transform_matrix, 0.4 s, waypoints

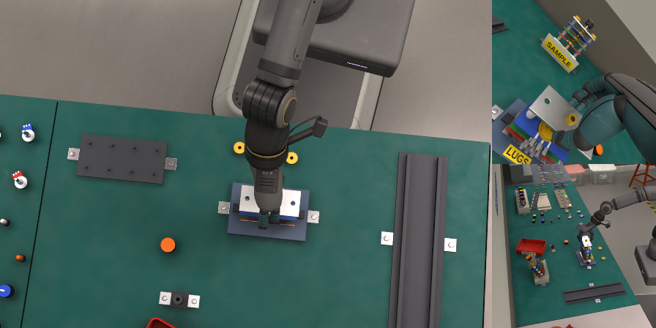R 508 28 135, 1 4 -100, 99 16 1, 39, tips 13 13 104, 18 64 105, 3 65 105. Base. Camera 703 50 1344, -20 -6 -98, -27 96 -1
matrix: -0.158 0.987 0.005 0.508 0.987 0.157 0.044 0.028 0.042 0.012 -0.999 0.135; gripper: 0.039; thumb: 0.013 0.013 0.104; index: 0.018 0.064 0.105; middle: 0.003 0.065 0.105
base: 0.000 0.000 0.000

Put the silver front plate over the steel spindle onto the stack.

matrix: -0.157 0.988 0.005 0.508 0.987 0.157 0.044 0.028 0.043 0.012 -0.999 0.119; gripper: 0.024; thumb: 0.014 0.025 0.103; index: 0.018 0.056 0.104; middle: 0.003 0.061 0.105
